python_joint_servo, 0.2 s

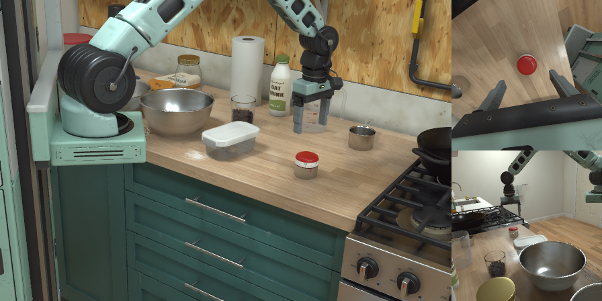R joints -28 47 -7 88 7 46 75, 747 105 146, 0 0 -100, -84 -54 0, 89. Torso joints 833. Camera 262 -1291 684, 17 90 -39, 98 -17 4
arm.servo_j([-0.487, 0.814, -0.126, 1.533, 0.128, 0.799, 1.310])
arm.gripper.move(0.089)
torso.move(0.833)

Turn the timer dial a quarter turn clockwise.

finish()
